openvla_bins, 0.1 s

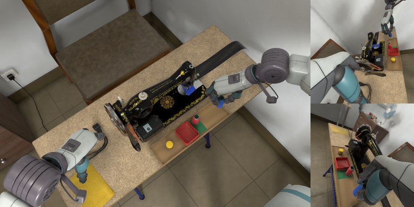R 254 -15 993, 4 41 91, -99 -8 8, 18, tips 22 38 153, 34 73 155, 9 79 154. L -190 157 784, 4 41 91, -31 87 -38, 83, tips 22 14 152, 22 -126 154, 8 -54 93. Base. Camera 1800, -3 -41 -91

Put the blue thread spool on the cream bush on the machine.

122 122 112 127 124 118 6 128 128 128 128 128 128 128 128 128 128 128 128 128 128 128 179 128 128 128 128 128 128 128 128 128 128 128 128
